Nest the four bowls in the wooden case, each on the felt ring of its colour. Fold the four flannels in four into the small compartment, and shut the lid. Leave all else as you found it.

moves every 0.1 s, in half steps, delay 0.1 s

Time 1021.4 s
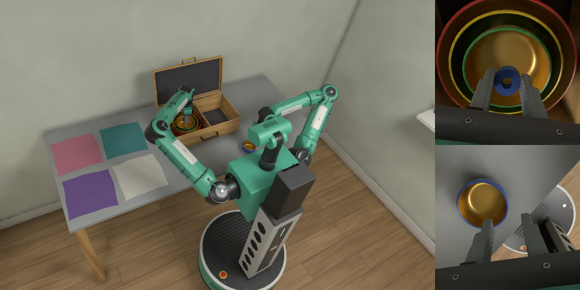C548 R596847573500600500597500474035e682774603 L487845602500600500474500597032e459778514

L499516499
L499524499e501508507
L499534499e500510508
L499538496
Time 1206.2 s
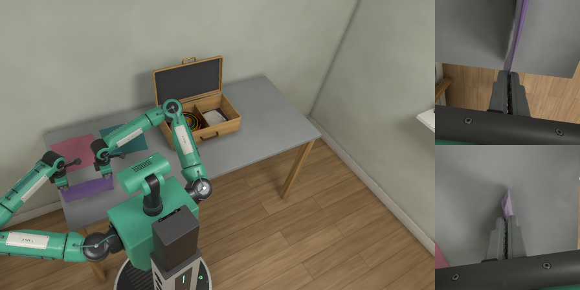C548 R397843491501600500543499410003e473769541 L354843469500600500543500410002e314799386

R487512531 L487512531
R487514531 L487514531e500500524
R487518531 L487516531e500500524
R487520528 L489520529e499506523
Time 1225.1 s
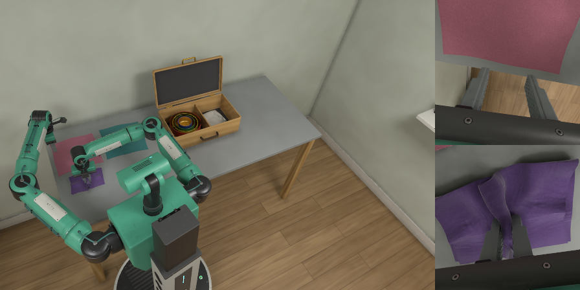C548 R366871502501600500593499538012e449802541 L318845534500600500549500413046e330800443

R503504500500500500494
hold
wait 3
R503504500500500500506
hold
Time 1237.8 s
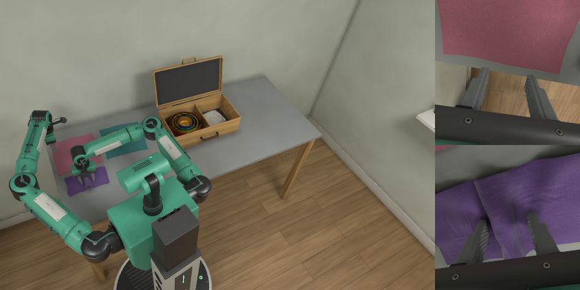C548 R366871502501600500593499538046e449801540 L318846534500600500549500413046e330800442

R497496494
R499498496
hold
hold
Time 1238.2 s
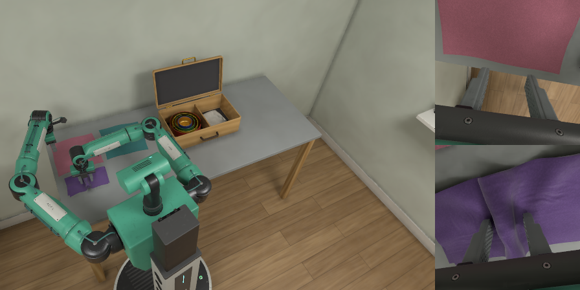C548 R365871501501600500593499538040e448801540 L318845534500600500549500413046e330800442

hold
R503500500501500501493
hold
hold
hold
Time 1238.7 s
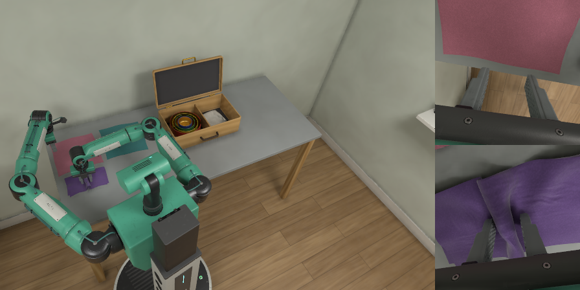C548 R365871501501600501593499538033e448801540 L318845534500600500549500413046e330800442

R501498499500500500492
hold
hold
R503498500
R503498500499500501494
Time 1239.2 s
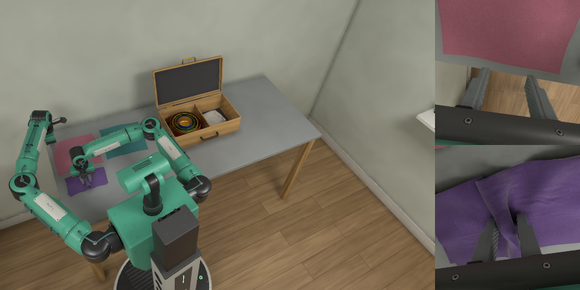C548 R365871501501600501593499538025e448801540 L318845534500600500549500413046e330800442

hold
R503498500500500500500
hold
R501498499500500500494
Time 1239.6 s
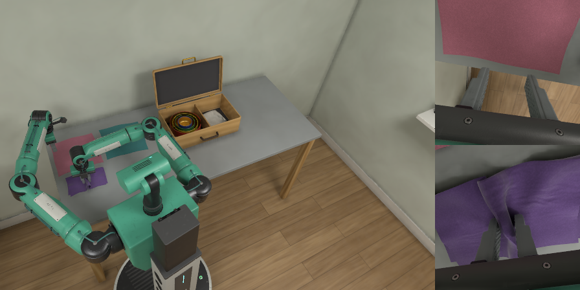C548 R365871501501600500593499538019e448801540 L318845534500600500549500413046e330800442

hold
hold
hold
R504500499500500500496
hold
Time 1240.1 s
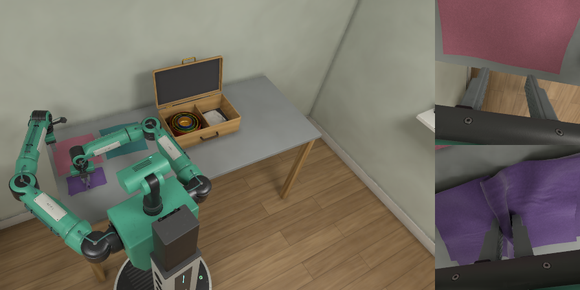C548 R365870501501600500593499538009e448801540 L318845534500600500549500413046e330800442

R503500500
hold
R503500500500500500495
hold
hold
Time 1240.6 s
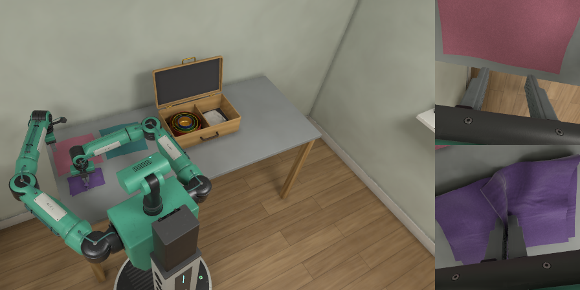C548 R365870501501600500593499538004e448801540 L318845534500600500549500413046e330800442

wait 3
R501498499
R503494500
R503484500500500500490
R503474500
R503466500
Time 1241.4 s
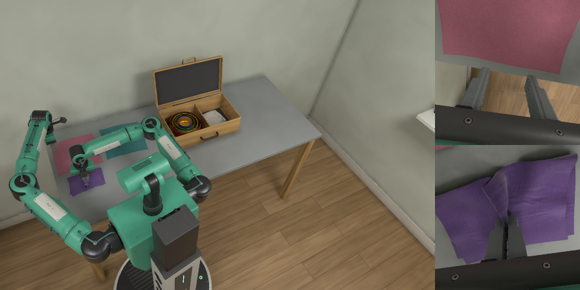C548 R365867501501600500593499538004e448800540 L318845534500600500549500413046e330800442

R506462500501502501500
R506456500
R504450502500504500500
R506448503
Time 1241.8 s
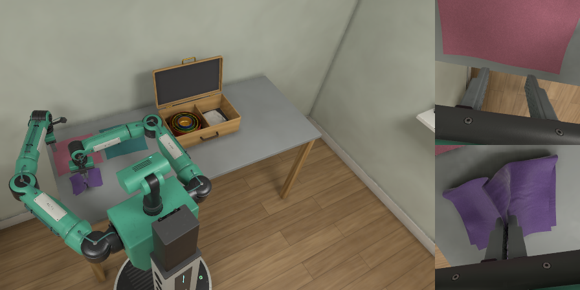C548 R365858502501600500593499536004e450795539 L318845534500600500549500413046e330800442

R508450503500506500500
R508450503500508500500
R508450503500508500500
R508450503500508500500
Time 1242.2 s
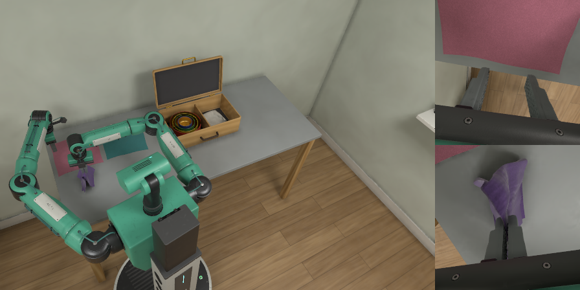C548 R366847502501600500595499532004e452790539 L318845534500600500549500413046e330800442

R508450503500508500500
R507454505500506500500
R506458503500506500500
R506466500e503482494
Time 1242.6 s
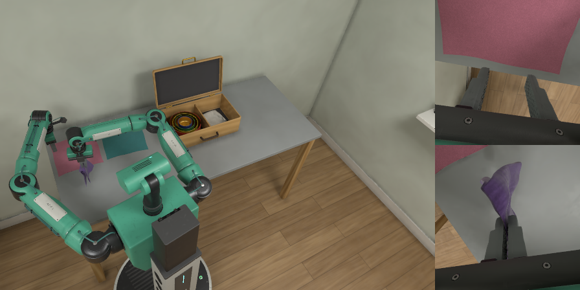C548 R367837503501600500596499527004e453785538 L318845534500600500549500413046e330800442

R506474500500504500500
R504482502
R504488502500502500500
hold
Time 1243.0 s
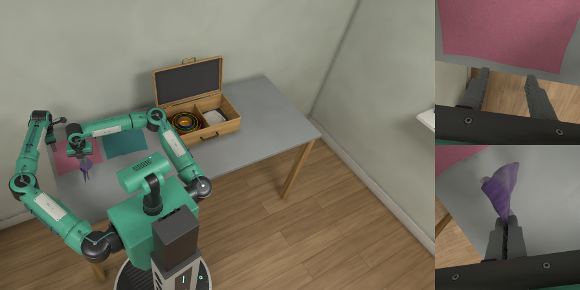C548 R368833504501600500597499525004e454783538 L318845534500600500549500413046e330800442

hold
hold
hold
hold
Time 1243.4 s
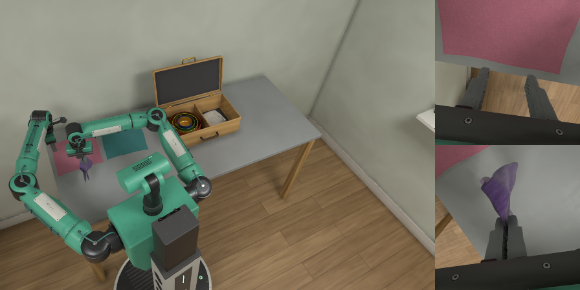C548 R368833504501600500597499525004e454782538 L318845534500600500549500413046e330800442

hold
hold
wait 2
R506496500500502500500
R510494505
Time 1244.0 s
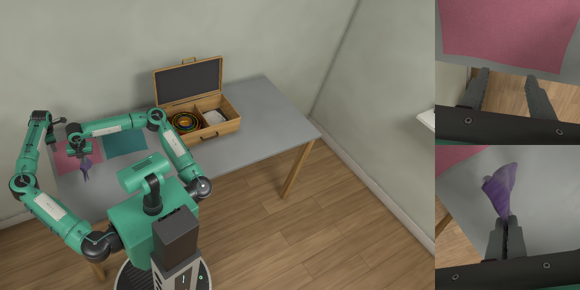C548 R368833504501600500597499524004e454782538 L318845534500600500549500413046e330800442

R514490509500504500500
R518486514500506500500
R523482517500508500500
R527480521500508500500
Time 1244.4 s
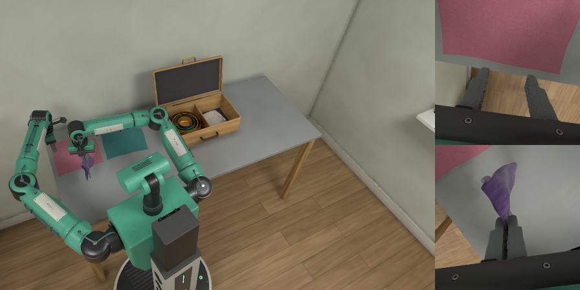C548 R371831506501600500598499520004e458781540 L318845534500600500549500413046e330800442

R533476527500510500500
R538474530500514500500
R544470533500514500500
R548466537500516500500
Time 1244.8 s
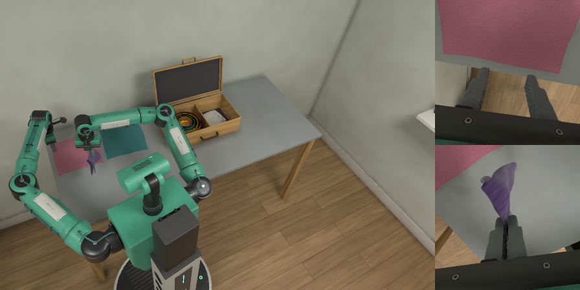C548 R379825513501600500599499511004e466779544 L318845534500600500549500413046e330800442

R553462543500518500500e556484519
R557460548500520500500e560482518
R560458548500520500500e563486518
R560458551500520500500e562490517
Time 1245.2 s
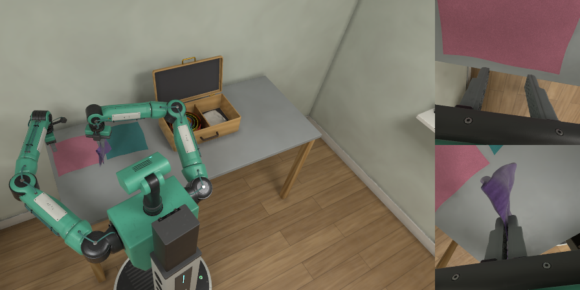C548 R391817523500600499600500497004e480775548 L318845534500600500549500413046e330800442

R561462552499520499500e562494517
R563468554499520499500e564498517
R565476557500522500500e563500515
R565480557500520500500e564504514
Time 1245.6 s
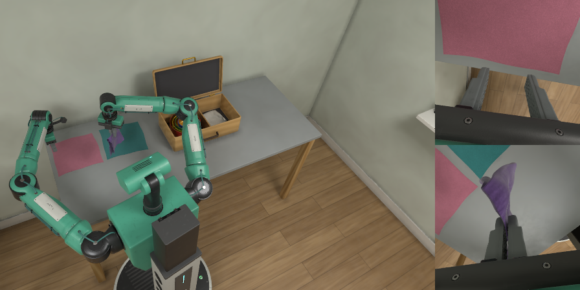C548 R404810536500600499598500481004e495773552 L318845534500600500549500413046e330800442

R565488557500520500500e564508514
R565492557500520500500
R567496558500518500500
R567498558501518499500
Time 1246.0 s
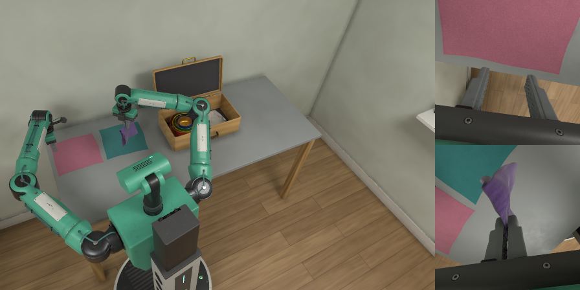C548 R417808547500600498595500469004e506775554 L318845534500600500549500413046e330800442

R565498559501518499500
R564498558500518500500e555514504
R564498558500518500500e554512500
R565498557500518500500e551514499
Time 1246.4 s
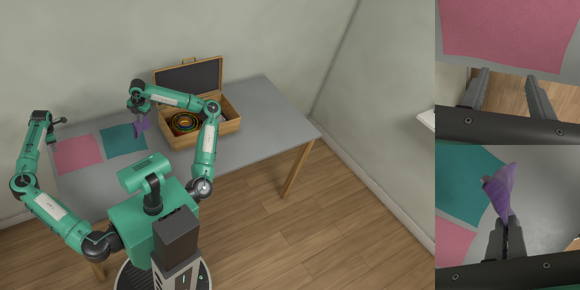C548 R433809562499600498589500455004e523779555 L318845534500600500549500413046e330800442

R565498557499518499500
R564498558499518499500
R564498558501520499500
R564498558501520499500
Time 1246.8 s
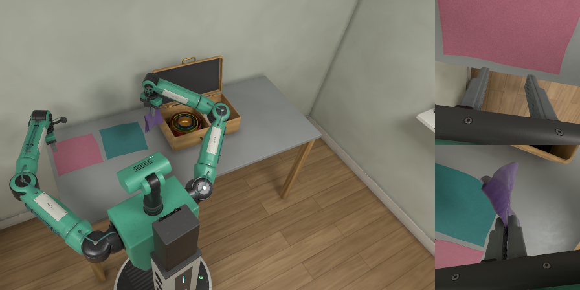C548 R447809575500600498582499442004e534783555 L318845535500600500549500413046e330800443

R565498557500518500500e539500489
R565498557500518500500e537490485
R565496557501518499500e532500490
R564498558501518499500e524510497
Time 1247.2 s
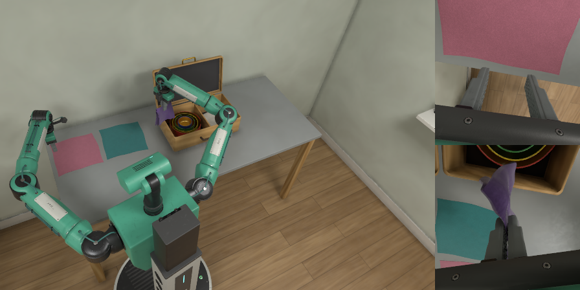C548 R462809588500600498573499432004e543783552 L318845534500600500549500413046e330800443

R564500558500518500500e521512497
R564498558500518500500
R563498557500518500500
R563498557501516499500
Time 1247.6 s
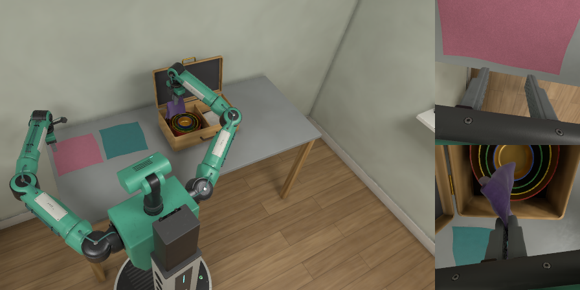C548 R476809602499600497563498423004e548786552 L318845535500600500549500413046e330800443

R565500557501514499500
R565500557501512499500
R565500557501510499500e500500500
R564500555500508500500e496496501
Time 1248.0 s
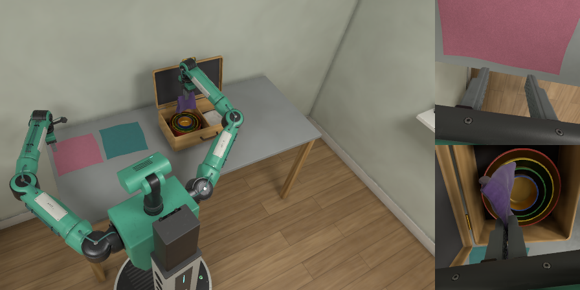C548 R491810615499600497556498417004e550788551 L319845535500600500549500413046e330800443

R564498555501506499500
R564500555501506499500
R565502557501506499500
R565502557501506499500
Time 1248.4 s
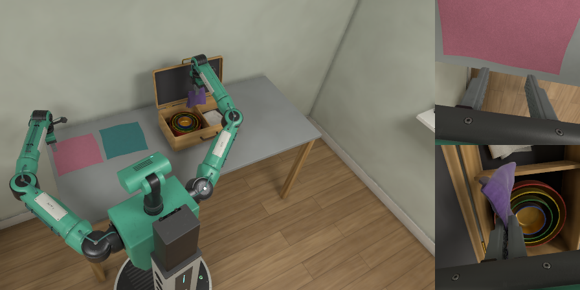C548 R505810628499600497552498414004e548788552 L318845535500600500549500413046e330800442

R564506555501504499500
R561514552501504499500
R553532546501506499500
R542550540
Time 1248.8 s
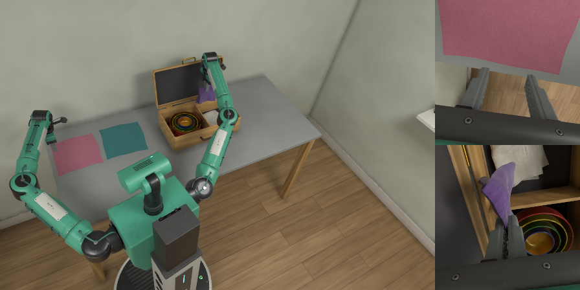C548 R518813638499600497549498413004e543788554 L318845535500600500549500413046e330800442

R528560528500502500500
R515562513
R506558503
R500552497
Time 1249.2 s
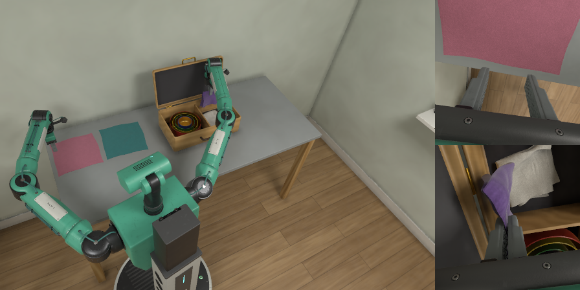C548 R523828644499600497548497412004e543795556 L318845535500600499549500413046e330800442

R497544497
R497536497
R496530496
R499522496
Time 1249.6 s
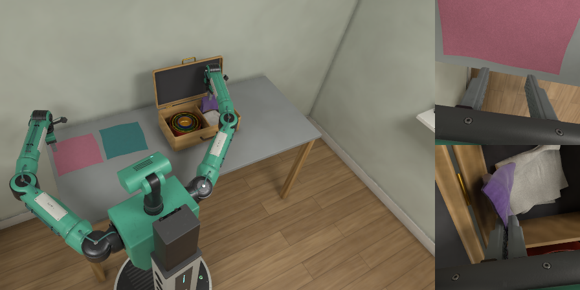C548 R523838644499600497548498412004e546799556 L318845535500600499549500413046e330800442

R499514496
R499508496
hold
hold
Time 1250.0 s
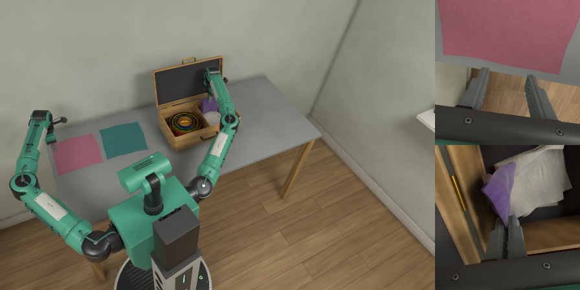C548 R523841644499600497548498412004e547800556 L318845535500600499549500413046e330800442

hold
hold
hold
R497496494
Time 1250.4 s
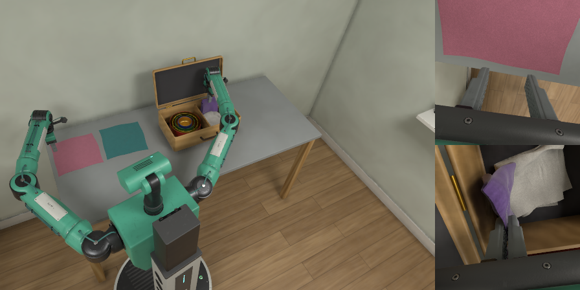C548 R523840644499600497548498412004e547800556 L318845535500600499549500413046e330800442

R496494493
hold
hold
hold
R502500496
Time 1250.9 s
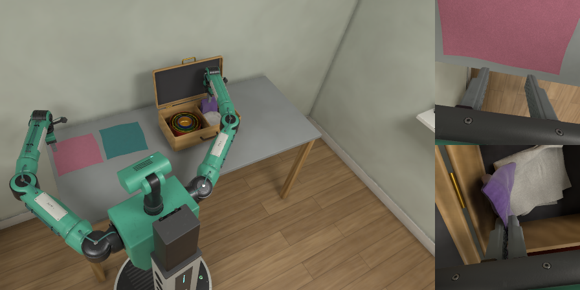C548 R523840644499600497548498412004e548800556 L318845535500600499549500413046e330800442

R505500493503502500500
R509502492e510496493
R513506488503500500500e516498494
R515508484
